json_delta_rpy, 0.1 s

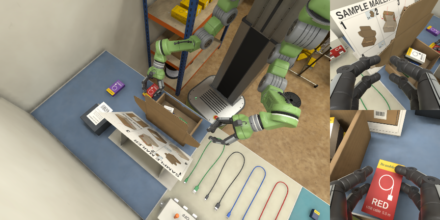R 618 -163 851, 58 27 -77, 42 -91 0, 38, tips 18 -29 146, 18 25 145, -18 35 147, -18 -35 147. L 613 246 1058, 63 -45 -63, -55 -83 5, 15, tips 18 16 147, 18 -16 146, -18 -16 147, -18 16 147. Base. Camera 909 271 1763, -28 -30 -91, -76 65 2

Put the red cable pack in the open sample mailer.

{"right": {"position": {"x": -2.1, "y": 1.9, "z": 18.4}, "grip": 0.37, "middle": {"middle_x": 0.0, "middle_y": -1.0, "middle_z": 0.3}}, "left": {"position": {"x": 4.4, "y": -4.4, "z": 2.9}, "rotation": {"roll": -0.5, "pitch": -0.8, "yaw": -3.1}}}
